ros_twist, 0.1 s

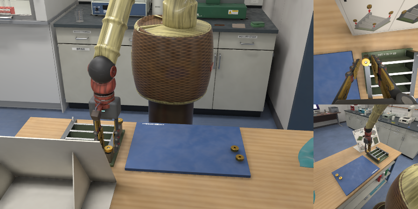R -34 -689 77, 0 1 -100, -99 -15 0, 38. Base. Camera 407 -1542 749, -27 84 -48, 95 30 0

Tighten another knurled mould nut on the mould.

twist: {linear: {x: 0.005, y: 0.008, z: 0.000}, angular: {x: 0.00, y: 0.00, z: 2.01}}
gripper: {position: 0.038}
cmd_vel: {linear: {x: 0.000, y: 0.000}, angular: {z: 0.00}}
